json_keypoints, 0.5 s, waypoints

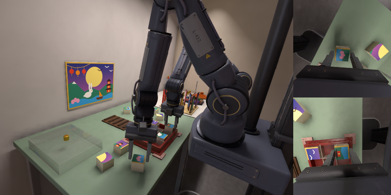R 299 34 63, 1 -15 -99, -100 -6 0, 45. L 281 336 47, -7 13 -99, 87 50 0, 53. Base. Camera 27 704 404, 53 -80 -27, -81 -58 10
{"right": {"points": [298.3, 52.1, 181.4, 332.0, 36.3, 62.8, 266.8, 32.3, 62.8]}, "left": {"points": [289.4, 320.1, 165.5, 312.5, 354.2, 47.0, 248.7, 317.9, 46.8]}, "base": [0.0, 0.0, 0.000]}

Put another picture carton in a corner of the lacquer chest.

{"right": {"points": [298.1, 52.4, 168.1, 330.7, 36.5, 49.5, 267.9, 32.7, 49.4]}, "left": {"points": [289.5, 320.2, 161.7, 312.7, 354.4, 43.2, 248.9, 318.1, 43.0]}}
